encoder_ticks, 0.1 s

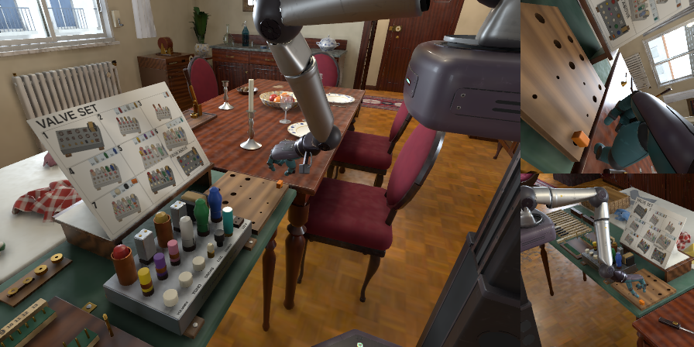R joints 9 102 -31 91 -5 -63 6, 457 -283 87, 19 -41 -89, 98 7 17, 19, tips 15 23 124, 15 70 125, 7 44 74, -10 41 66, -21 39 60. Torso joints 968. Base. Camera 183 541 558, 34 -81 -49, -92 -40 2
2149,3208,1695,3080,1987,1326,2114,19,15,23,124,15,70,125,7,44,74,-10,41,66,-21,39,60,968,0,0,2048

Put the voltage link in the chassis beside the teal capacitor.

2167,3254,1699,3019,2003,1337,2100,19,15,23,124,15,70,125,7,44,74,-10,41,66,-22,39,59,969,0,0,2048
